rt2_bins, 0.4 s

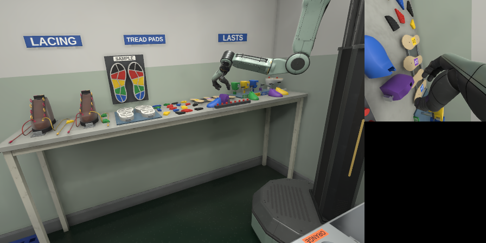R 521 -195 931, -27 -58 -77, 89 -45 2, 60, tips 20 17 149, 31 95 150, 8 96 150, -13 48 79. Base. Camera 292 1084 1111, 38 -87 -31, -92 -38 -7

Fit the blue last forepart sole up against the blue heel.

0 149 185 111 127 132 75 124 128 128 128 128 128 128 128 128 128 128 128 128 128 128 128
